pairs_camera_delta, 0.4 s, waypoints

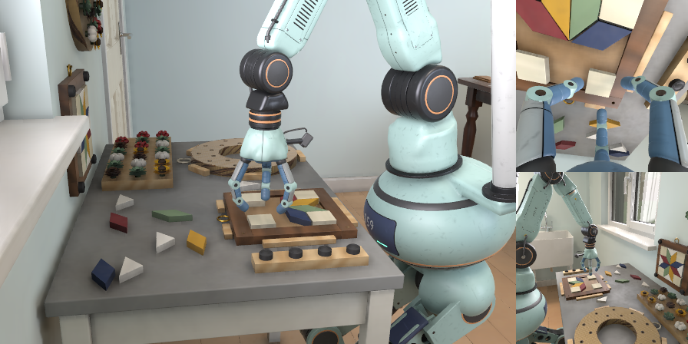R 11 57 1022, -1 95 32, -11 31 -94, 63, tips 0 -39 147, 35 20 147, -34 19 146. Base. Camera 443, 1 -95 -32

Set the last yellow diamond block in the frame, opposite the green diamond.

position x=+0 y=-9 z=-3 rotation rx=+0.3 ry=+0.1 rz=-0.4 grip=+1 thumb thumb_x=+0 thumb_y=-1 thumb_z=+0 index index_x=+1 index_y=+0 index_z=+0 middle middle_x=-1 middle_y=+0 middle_z=+0 | base forward=+0 left=+0 turn_left=+0.0
